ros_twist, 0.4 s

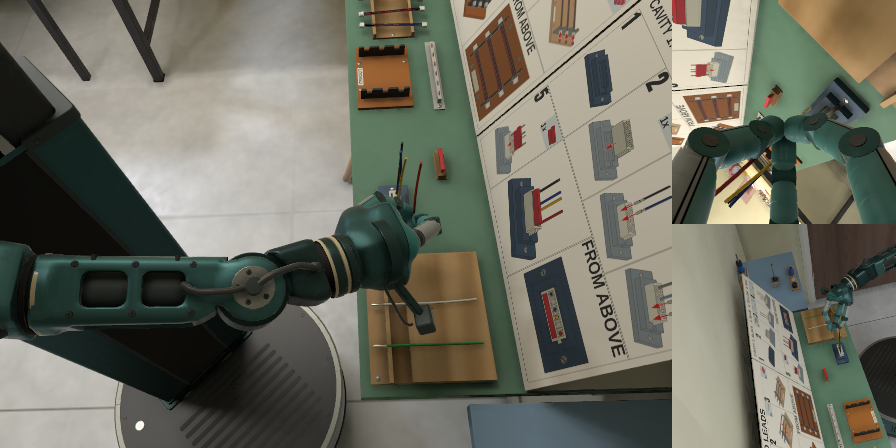R 204 328 870, -12 76 -64, -73 -50 -46, 2, tips 0 -8 153, 8 4 152, -9 5 153. Base. Camera 362 77 1409, -36 30 -88, 71 70 -5

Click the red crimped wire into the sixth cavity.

twist: {linear: {x: -0.058, y: 0.011, z: -0.002}, angular: {x: 0.08, y: 0.24, z: 0.48}}
gripper: {position: 0.000}
thumb: {thumb_x: 0.000, thumb_y: 0.000, thumb_z: 0.000}
index: {index_x: 0.000, index_y: 0.000, index_z: 0.000}
middle: {middle_x: 0.000, middle_y: 0.000, middle_z: 0.000}
cmd_vel: {linear: {x: 0.000, y: 0.000}, angular: {z: 0.000}}
